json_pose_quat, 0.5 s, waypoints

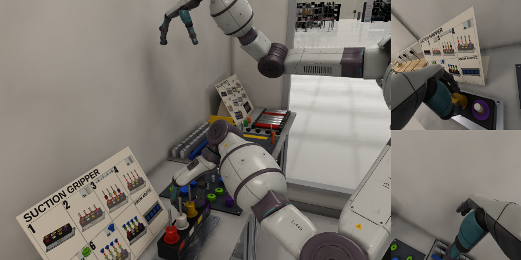R 836 -54 582, 0 0 -100, 100 0 0, 119, tips 21 -14 152, 30 130 154, 6 130 155. L 626 330 113, -1 0 -100, -73 -69 1, 27, tips 21 -33 153, 34 -84 154, 9 -79 154. Base. Camera 262 1032 670, 40 -84 -36, -91 -42 -4
{"right": {"position": [0.836, -0.054, 0.582], "rotation": [0.002, 0.707, 0.707, 0.000], "gripper": 0.119, "thumb": [0.021, -0.014, 0.152], "index": [0.030, 0.130, 0.154], "middle": [0.006, 0.130, 0.155]}, "left": {"position": [0.626, 0.330, 0.113], "rotation": [0.002, 0.918, -0.396, -0.004], "gripper": 0.027, "thumb": [0.021, -0.033, 0.153], "index": [0.034, -0.084, 0.154], "middle": [0.009, -0.079, 0.154]}, "base": [0.000, 0.000, 0.000]}

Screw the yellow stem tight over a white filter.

{"right": {"position": [0.836, -0.053, 0.582]}, "left": {"position": [0.626, 0.331, 0.112], "rotation": [0.003, 0.665, -0.747, -0.001], "gripper": 0.007, "thumb": [0.023, -0.057, 0.147], "index": [0.032, -0.074, 0.152], "middle": [0.008, -0.069, 0.150]}}
